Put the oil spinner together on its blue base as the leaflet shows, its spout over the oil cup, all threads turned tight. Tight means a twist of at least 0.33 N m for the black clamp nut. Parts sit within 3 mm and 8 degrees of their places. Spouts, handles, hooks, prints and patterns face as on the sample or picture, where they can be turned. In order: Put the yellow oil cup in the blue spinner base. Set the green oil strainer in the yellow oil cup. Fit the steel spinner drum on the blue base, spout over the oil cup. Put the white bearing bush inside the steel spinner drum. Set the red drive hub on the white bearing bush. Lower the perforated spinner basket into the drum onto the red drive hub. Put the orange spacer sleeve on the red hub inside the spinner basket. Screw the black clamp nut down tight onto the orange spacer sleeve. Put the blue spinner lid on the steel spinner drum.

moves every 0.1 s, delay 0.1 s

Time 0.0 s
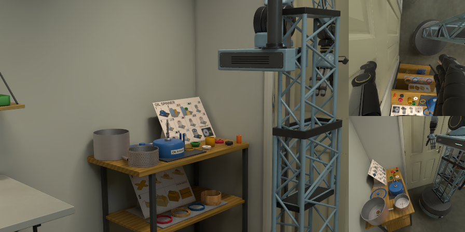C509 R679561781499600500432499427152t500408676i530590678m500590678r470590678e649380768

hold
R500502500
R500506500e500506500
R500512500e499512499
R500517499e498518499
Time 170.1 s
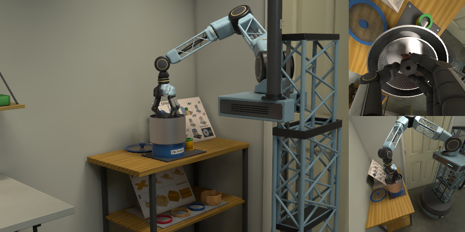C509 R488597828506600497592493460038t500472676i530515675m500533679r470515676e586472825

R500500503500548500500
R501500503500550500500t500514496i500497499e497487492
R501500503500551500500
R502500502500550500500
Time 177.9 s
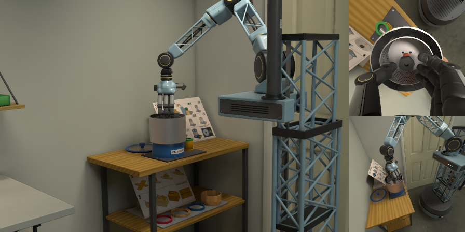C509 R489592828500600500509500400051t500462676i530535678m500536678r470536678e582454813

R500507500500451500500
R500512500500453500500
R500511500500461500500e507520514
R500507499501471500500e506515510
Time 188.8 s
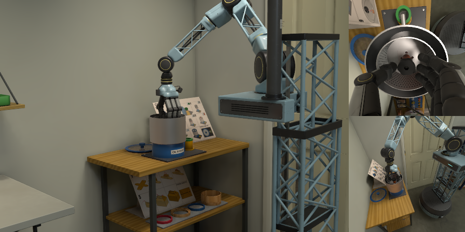C509 R489597828500600500559500419051t500462676i530536678m500536678r470535678e578455813

Rt500503500i500497500m500496500r500497500
R500501501t500507500i500493500m500493500r500494500
R499501501t500510500i500490500m500490500r500490500
R499500501t500511500i500489500m500488500r500489500
R499500501t500499500i500489500m500500499r500489500
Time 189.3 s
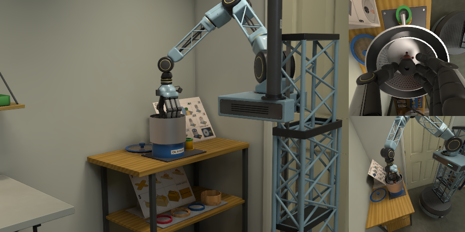C509 R489597828500600500559500419040t500468676i530527678m500531679r470527678e578455813

R499500501500502500500i500489500m500500499r500489500
R499501501500512500500t500502499i500497500m500496498r500497500
R500500501500524500500t500510498m500491499r500501500
R500499501501536500500t500516496i500500498m500488498r500500498e490490489
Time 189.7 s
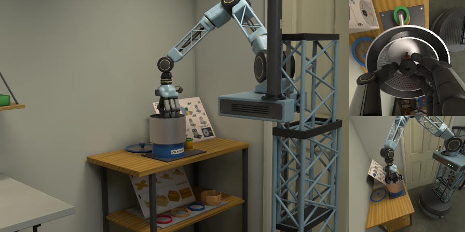C509 R489598828501600499545499411041t500468676i530519678m500532678r470520678e577454811

R500499501501545500500t500519494i500496498m500486497r500496498
R501500500500550500500i500496498m500485496
R501499500500551501500i500497499m500483496
R501499499500551501500t500516495i500498499m500482496r500498499
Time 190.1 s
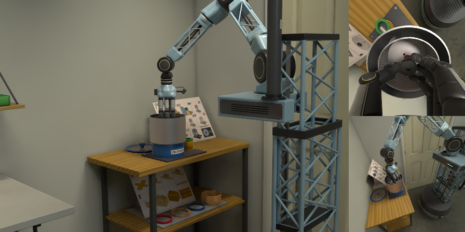C509 R489598829501600499479499402038t500472675i530516676m500533679r470516676e571449805

R501499499500552500500
R501499499500552500500
R500499499500553500500
R500499499501553500500
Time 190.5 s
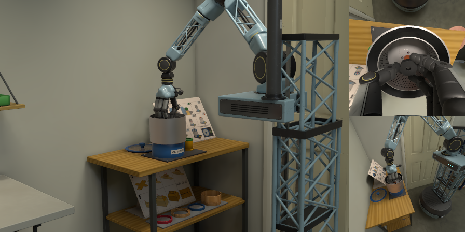C509 R490598828500600499418499442038t500472675i530515675m500534679r470516675e564444798

R500499499501553500500
R500499499500552500500
R499499500500553500500e483493482
R499499500500555500500
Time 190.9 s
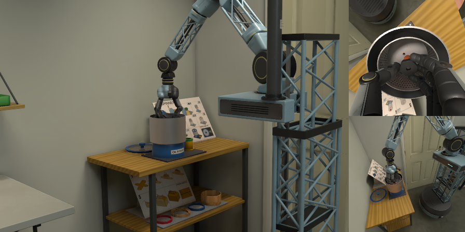C509 R490598828499600499401500514038t500472675i530515675m500534679r470516675e556440790

R499499500500556500500
R499498500500555500500
R499498500500555500500
R499499501500555500500
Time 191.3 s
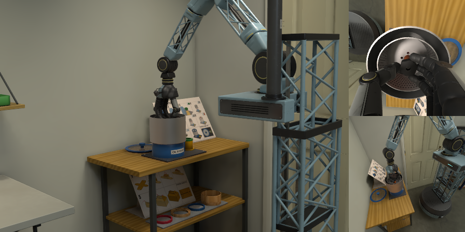C509 R490598827499600500449500586038t500472675i530515675m500534679r470516675e548438781

R499499501500556500500
R499498501500556500500
R499498501500555500500
R499499502500555500500
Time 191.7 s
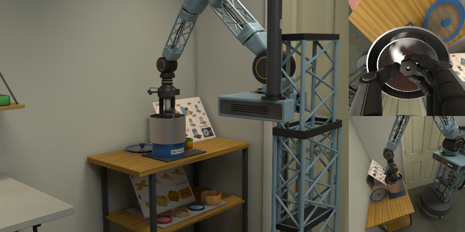C509 R489598827499600500515500599038t500472676i530515675m500533679r470515675e539438773

R500499502500555500500
R500498502500555500500e482503482
R500499502500556500500
R500499502499556500500
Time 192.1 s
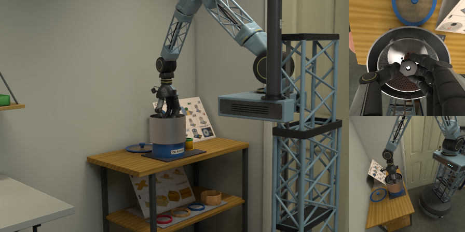C509 R488598827500600501581500558038t500472676i530515675m500533679r470515675e531439765

R500498502499555500500
R501499502500554500500m500481495r500499500
R501499502500553500500
R501499502500553501500
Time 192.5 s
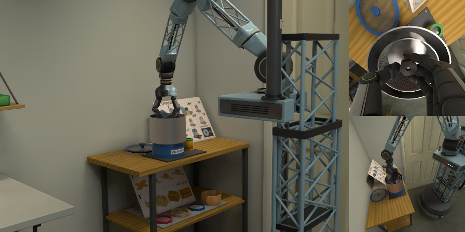C509 R488598828501600500599499485038t500472676i530515675m500533679r470515675e522443757

R502499502500553501500
R502498501500553500500
R501499501500552500500
R501499501500544500500
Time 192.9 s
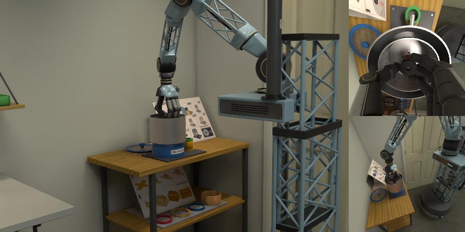C509 R488598828501600500561499421038t500472676i530515675m500534679r470515675e514447750

R501498501500530501500
R501498500501519500500
R501499500501515500500e492506490
R501499500500514500500e482515481
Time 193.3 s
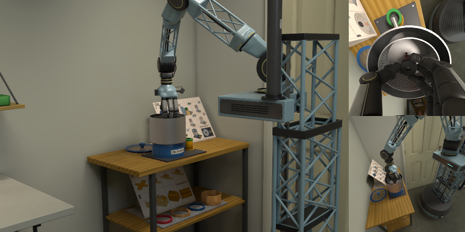C509 R489598829501600500531500405038t500472676i530515675m500534679r470515675e510450746

R501499500500514500500e471527470
R501499500500514500500e463539462
R500498500501511500500e469536467
Re483522481
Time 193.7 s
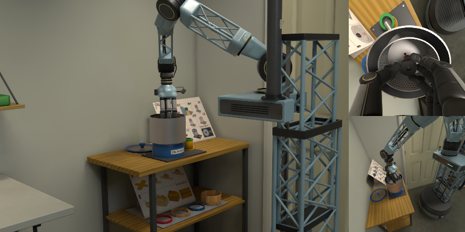C509 R489598829501600499512499401038t500473676i530515675m500534679r470515675e497464734

R500498500501502500500
hold
hold
Rt500510497m500485496
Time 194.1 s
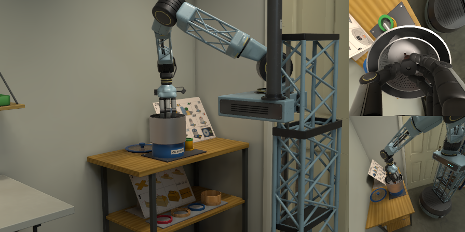C509 R489598829501600500511499401038t500472676i530515675m500534679r470515675e496466732

Rt500503499m500496499r500499500
Rt500499500i500501500m500501500r500501500
R500498500
Rt500499500i500502500r500502500
R501499500500499500500i500502500m500501500r500502500
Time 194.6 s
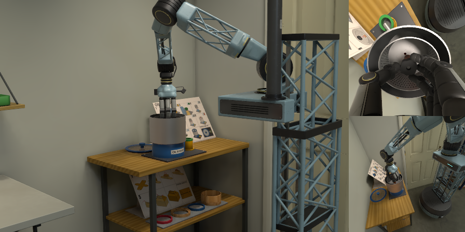C509 R489598829501600500511500401042t500471676i530516675m500536680r470516676e496465732

R501498500500493500500t500497500i500504500m500503500r500504500
R501496500500486500500t500492499i500511501m500506499r500511501
R501490499500473500500t500490500i500516502m500506499r500516502e509486503
R501486498500462500500t500493500i500514502m500503499r500515502e513480504
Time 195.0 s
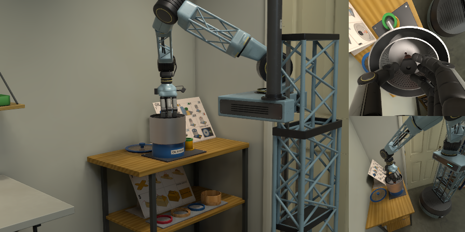C509 R489596829501600500531500405052t500465676i530526676m500541679r470525676e498462733

R500489498500455500500t500497500i500510501m500499499
R501496498500453500500i500505501m500497499
R500500498500452500500m500496500
R500500499500452500500m500496500
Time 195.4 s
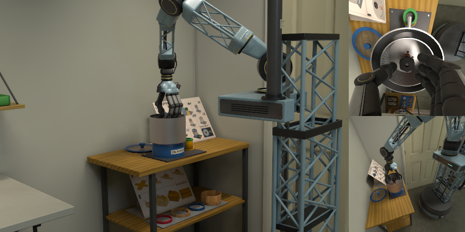C509 R489593828500600500583500444054t500462676i530535678m500539678r470535678e505453737

R500499499501452500500r500501500
R501500500501451499500m500498500e515486513
R501499500500450499500
R500499500500450500500
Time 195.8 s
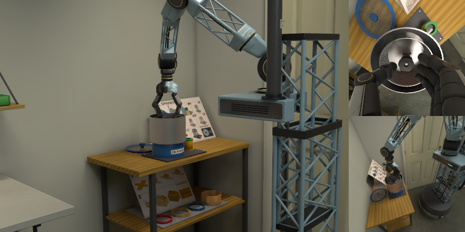C509 R489593828501600501599499511051t500462676i530535678m500537678r470535678e512447743

R500499501500450500500
R501500501500449500500
R500500500500448500500
R500500500500448500500e518491517
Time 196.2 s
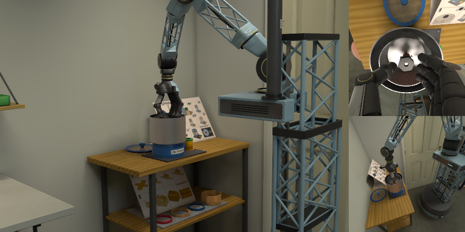C509 R489593828500600500567500575051t500462676i530535678m500536678r470536678e520442751

R500499501500448500500
R499499500500448500500
R500499501500448500500
R501500500500447500500
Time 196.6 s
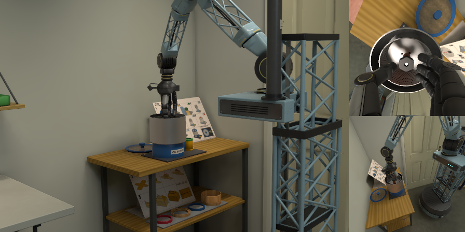C509 R489593828500600500498500600051t500462676i530535678m500536678r470536678e528439758

R500500500500446500500
R500500500501446500500
R500500501501446500500
R500500500500445499500
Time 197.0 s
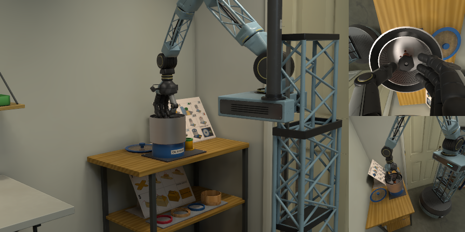C509 R489593828499600500428499570051t500462676i530535678m500536678r470536678e536436766

R500500500500445499500
R500500500500445500500
R500499500500445500500e516499517
R500500500500445500500
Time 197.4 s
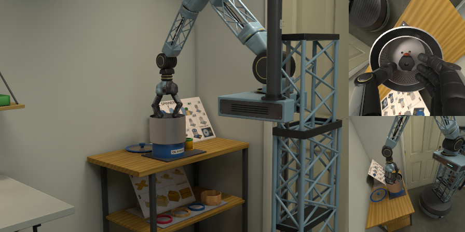C509 R489593828500600500400500498051t500462676i530535678m500536678r470536678e543436774

R499501499500445499500
R500501499500445499500
R500499500500445500500
R500499499500445500500
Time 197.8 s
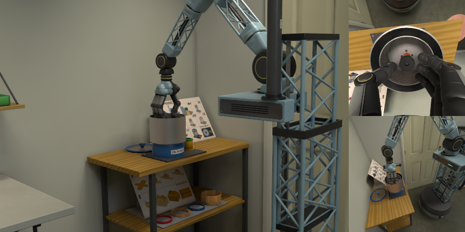C509 R489593828500600500431500427051t500462676i530535678m500536678r470536678e551436781

R501503499500446500500
R501509500500447499500
R500512500500452500500
R499510500500462500500
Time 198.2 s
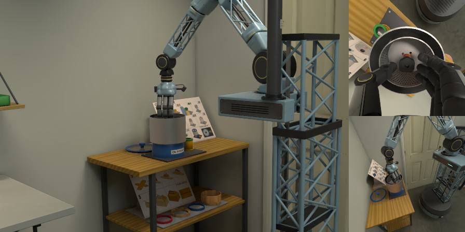C509 R489596828501600500499500400051t500462676i530535678m500536678r470536678e557440790

R500507499500474500500
R500503499500485500500
R501501500500493500500
hold
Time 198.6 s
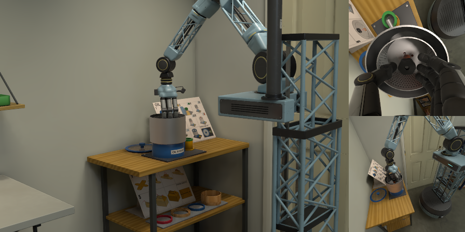C509 R489598828501600500526500403051t500462676i530535678m500536678r470536678e559442793

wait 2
Rt500503500i500497500m500497500r500498500
R500501501t500506500i500494500m500493500r500494500
Rt500510500i500491500m500490500r500491500
R499501501t500511500i500489500m500488500r500489500
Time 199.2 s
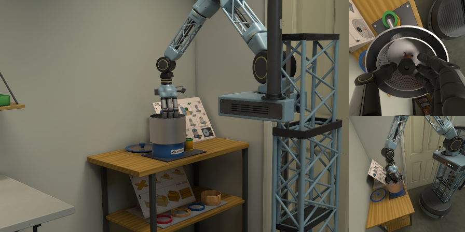C509 R489598828501600500526500403044t500465676i530532678m500533678r470533678e559442794

R499500502t500504500i500488500m500500499r500489500
R499500502500502500500t500498500i500488500m500500499r500489500
R500500502500512500500i500490500r500489500
R500500501500524500500t500507498i500500499m500491498r500501499
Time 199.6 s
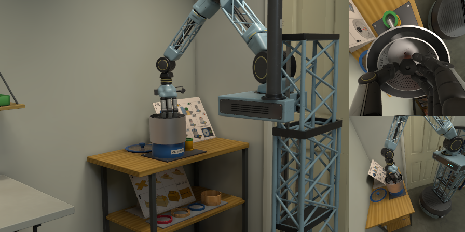C509 R489598829501600500523499403043t500468676i530519678m500534679r470520678e558442793

R500500500500538501500t500516496i500500498m500488498r500500498
R501500500500549501500t500521494i500499498m500485497r500499498e482493480
R501499500500555500500t500517494i500497498
R501499499500556500500t500516494i500497499m500483496r500497499
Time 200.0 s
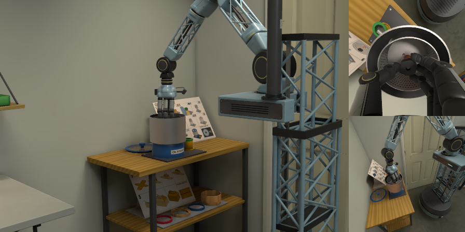C509 R489598829500600499466499406038t500473675i530517676m500534679r470518676e552440787

R501500499500555500500
R500499499500555500500t500516495
R500499499500555500500i500498500m500482496
R499499499500556500500
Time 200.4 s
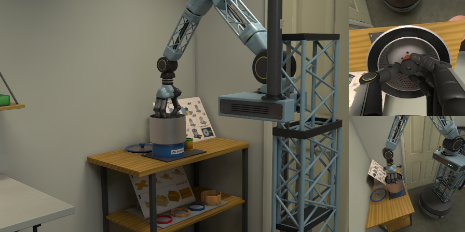C509 R490598828500600499409499458038t500473675i530515676m500534679r470516676e545438779

R499499499500556500500
R499499500500555500500
R499499500501555500500
R499499500501556500500
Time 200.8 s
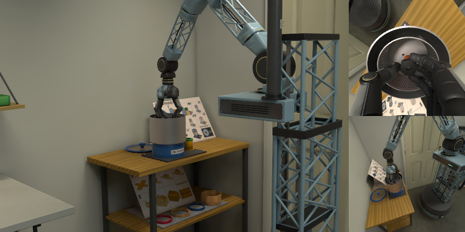C509 R490598827499600499406500534038t500473676i530515676m500534679r470516675e537438771

R498499500500556500500
R498500501500555500500e478505477
R499499501500555500500
R499499501500554500500
